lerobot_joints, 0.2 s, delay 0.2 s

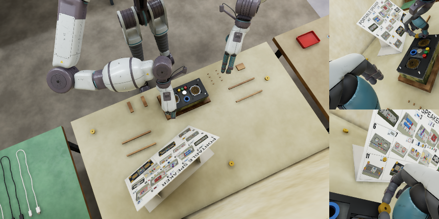R joints 45 40 -66 124 14 -98 86, 534 -99 75, 0 1 -100, 94 -34 -1, 7, tips 25 38 133, 29 75 136, 9 56 78. L joints 14 66 -18 138 56 -66 17, 445 242 192, 1 1 -100, -81 58 0, 119, tips 21 14 152, 29 -129 154, 6 -130 155. Torso joints 569. Base. Camera 861 -262 1185, -29 12 -95, 41 91 -1
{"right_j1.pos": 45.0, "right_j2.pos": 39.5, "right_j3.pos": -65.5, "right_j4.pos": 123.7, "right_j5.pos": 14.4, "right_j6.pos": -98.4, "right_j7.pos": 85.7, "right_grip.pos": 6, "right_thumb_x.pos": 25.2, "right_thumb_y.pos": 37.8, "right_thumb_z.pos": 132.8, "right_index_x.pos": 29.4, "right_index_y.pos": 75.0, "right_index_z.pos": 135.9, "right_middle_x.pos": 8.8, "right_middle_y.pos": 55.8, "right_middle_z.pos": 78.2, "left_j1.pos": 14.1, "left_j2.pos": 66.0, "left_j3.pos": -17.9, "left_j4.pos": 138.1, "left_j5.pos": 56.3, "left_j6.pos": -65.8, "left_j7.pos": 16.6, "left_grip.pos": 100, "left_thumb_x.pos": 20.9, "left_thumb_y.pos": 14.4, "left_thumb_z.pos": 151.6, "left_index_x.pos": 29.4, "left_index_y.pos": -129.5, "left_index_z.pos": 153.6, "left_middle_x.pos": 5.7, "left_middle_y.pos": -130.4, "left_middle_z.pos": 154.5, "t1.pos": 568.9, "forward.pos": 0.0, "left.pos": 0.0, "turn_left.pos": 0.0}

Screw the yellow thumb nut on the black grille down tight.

{"right_j1.pos": 45.0, "right_j2.pos": 39.3, "right_j3.pos": -65.6, "right_j4.pos": 123.7, "right_j5.pos": 14.2, "right_j6.pos": -98.7, "right_j7.pos": 85.8, "right_grip.pos": 8, "right_thumb_x.pos": 24.1, "right_thumb_y.pos": 36.6, "right_thumb_z.pos": 132.8, "right_index_x.pos": 26.9, "right_index_y.pos": 76.5, "right_index_z.pos": 135.6, "right_middle_x.pos": 8.8, "right_middle_y.pos": 55.8, "right_middle_z.pos": 78.1, "left_j1.pos": 14.2, "left_j2.pos": 66.0, "left_j3.pos": -17.9, "left_j4.pos": 138.0, "left_j5.pos": 56.3, "left_j6.pos": -65.8, "left_j7.pos": 16.5, "left_grip.pos": 100, "left_thumb_x.pos": 21.0, "left_thumb_y.pos": 14.8, "left_thumb_z.pos": 151.8, "left_index_x.pos": 29.4, "left_index_y.pos": -129.6, "left_index_z.pos": 153.9, "left_middle_x.pos": 5.7, "left_middle_y.pos": -130.5, "left_middle_z.pos": 154.5, "t1.pos": 568.9, "forward.pos": 0.0, "left.pos": -0.1, "turn_left.pos": 0.0}
